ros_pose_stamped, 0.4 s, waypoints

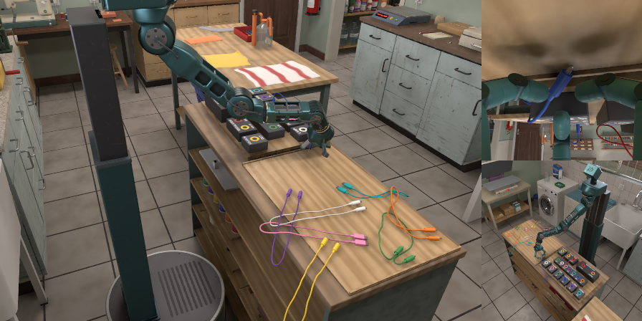R 646 -44 916, 11 64 -77, -77 54 34, 30, tips 0 -23 136, 20 12 136, -20 11 137. Base. Camera -161 -1193 1717, 33 77 -54, 92 -39 1
pose: {position: {x: 0.6457, y: -0.0441, z: 0.9161}, orientation: {x: -0.387, y: 0.856, z: 0.285, w: 0.191}}
gripper: {position: 0.0297}
thumb: {thumb_x: 0.0000, thumb_y: -0.0232, thumb_z: 0.1364}
index: {index_x: 0.0202, index_y: 0.0117, index_z: 0.1363}
middle: {middle_x: -0.0199, middle_y: 0.0115, middle_z: 0.1367}
base: {forward: 0.0000, left: 0.0000, turn_left: 0.000}

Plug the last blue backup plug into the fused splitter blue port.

pose: {position: {x: 0.6482, y: -0.0317, z: 0.9003}, orientation: {x: -0.388, y: 0.854, z: 0.291, w: 0.189}}
index: {index_x: 0.0202, index_y: 0.0119, index_z: 0.1363}
middle: {middle_x: -0.0201, middle_y: 0.0114, middle_z: 0.1366}
